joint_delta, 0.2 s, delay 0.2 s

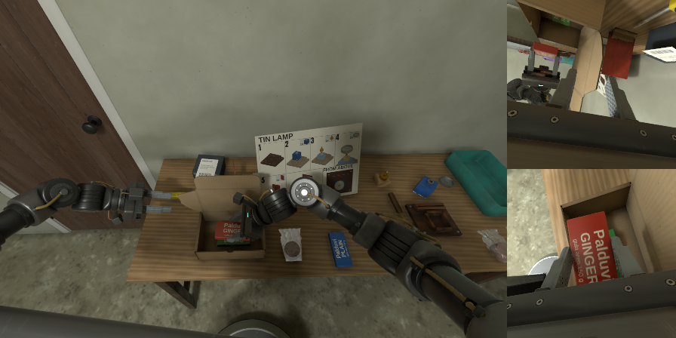R joints 42 8 -64 84 -60 -23 -139, 429 107 138, -5 65 -76, 100 6 -1, 55. L joints 20 58 -38 86 -46 29 27, 481 327 180, 30 -84 -46, 94 34 0, 42. Torso joints 919. Base. Head 6 50. Camera 127 8 810, 64 7 -77, 10 -99 0

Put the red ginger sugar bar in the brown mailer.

R512428446268579602332496 L500500500501500500500500 B500500500 E499500
